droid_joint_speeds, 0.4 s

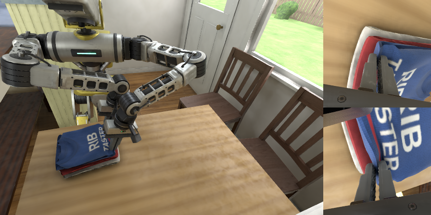R joints 98 -13 -106 95 -85 92 -90, 306 67 851, 13 -32 -94, 25 -90 34, 7. L joints 99 44 -111 113 96 -54 -99, 414 97 851, 7 -34 -94, 27 -90 35, 4. Torso joints 343. Base. Camera 833 164 1395, -75 19 -64, 17 98 9

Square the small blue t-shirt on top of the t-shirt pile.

[-0.01, -0.05, 0.01, -0.06, 0.01, 0.01, 0.00, 0.94, 0.00, 0.05, 0.00, 0.02, 0.00, -0.01, -0.03, 1.00, 0.000, 0.000, 0.000, 0.000]
